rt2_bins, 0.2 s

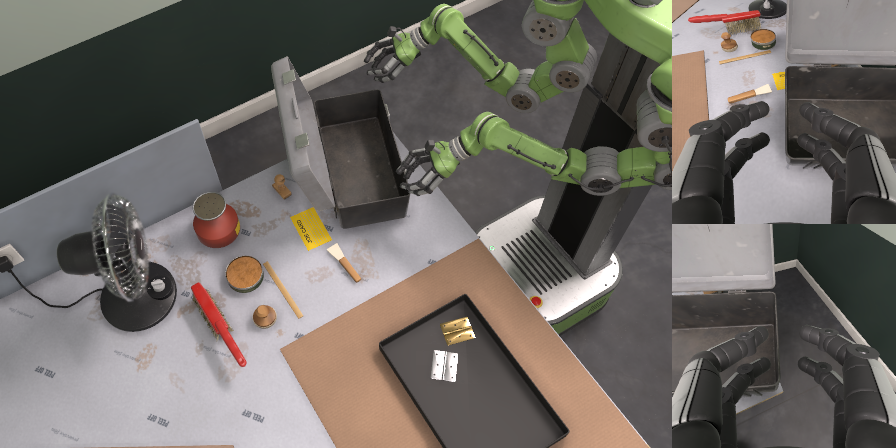R 413 -504 1008, 74 -33 -59, -39 -92 3, 30, tips 19 -23 147, 18 24 147, -18 23 146, -18 -23 147. L 547 -119 1007, 76 -28 -59, -35 -94 0, 29, tips 19 22 147, 18 -23 147, -18 -23 146, -18 23 147. Camera 1158 740 2504, -22 -48 -85, -86 50 -6

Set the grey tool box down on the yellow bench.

0 118 131 137 130 124 133 194 128 128 128 128 128 128 128 128 128 128 128 128 122 131 137 128 125 128 196 128 128 128 128 128 128 128 128 128 128 128 128
